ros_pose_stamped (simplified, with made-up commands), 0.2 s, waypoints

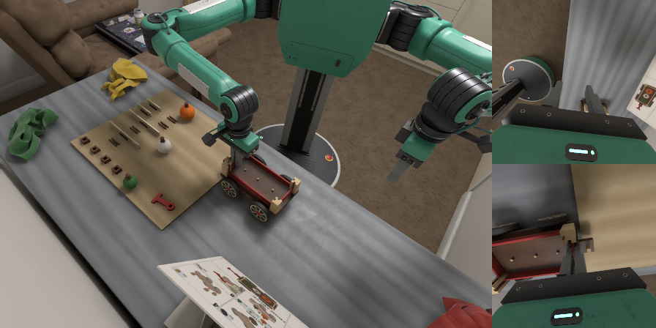R 616 -123 78, -1 1 -100, -36 -93 0, 4. L 620 265 230, 1 -2 -100, 93 -37 1, 46. Camera 1125 46 724, -61 -17 -78, -34 94 6
right_pose: {position: {x: 0.6162, y: -0.1227, z: 0.0779}, orientation: {x: -0.983, y: 0.182, z: 0.005, w: 0.003}}
right_gripper: {position: 0.0039}
left_pose: {position: {x: 0.6197, y: 0.2650, z: 0.2297}, orientation: {x: 0.827, y: 0.562, z: -0.003, w: 0.010}}
left_gripper: {position: 0.0456}

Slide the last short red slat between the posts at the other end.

right_pose: {position: {x: 0.6160, y: -0.1230, z: 0.0770}, orientation: {x: -0.983, y: 0.182, z: 0.005, w: 0.003}}
right_gripper: {position: 0.0139}
left_pose: {position: {x: 0.6198, y: 0.2649, z: 0.2297}, orientation: {x: 0.827, y: 0.562, z: -0.003, w: 0.010}}
